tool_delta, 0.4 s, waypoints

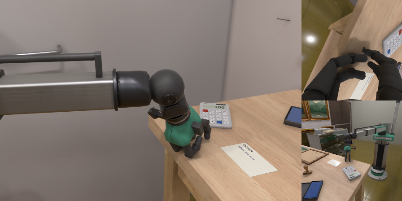R 108 427 662, 31 86 41, 51 -52 69, 0, tips 18 23 116, 18 38 147, -18 51 147, -18 20 110. Camera 422, 0 40 92, 100 0 0

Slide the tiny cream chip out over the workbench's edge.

R496501502501518470500t500500500i500496500m500500500r500501500
